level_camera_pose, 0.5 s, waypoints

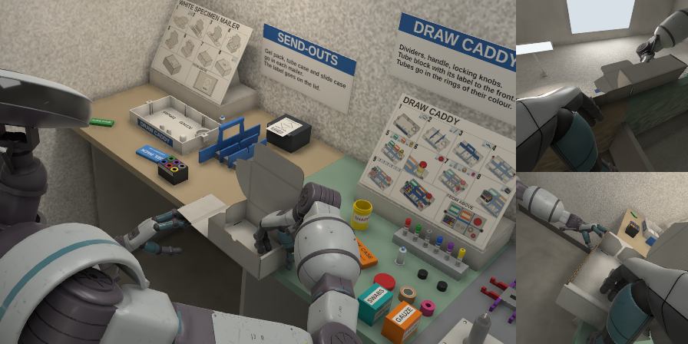R 125 1087 1208, 5 100 -6, -69 8 72, 75, tips 21 11 153, 30 109 155, 6 103 155. L -151 1200 1395, 91 30 28, -29 95 -10, 86, tips 21 -5 153, 30 -111 155, 6 -111 154. Base. Camera 1963, 4 56 83, 100 -7 0
R531772552505600494431508572075t500500500i500500500m500500500 L462800599591530528471595490086t500500500i500500500m500500500 B500500500

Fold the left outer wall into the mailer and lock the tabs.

R532776551509599490432513572073i499487501m500506500 L462801599591531528470595490085m500501500
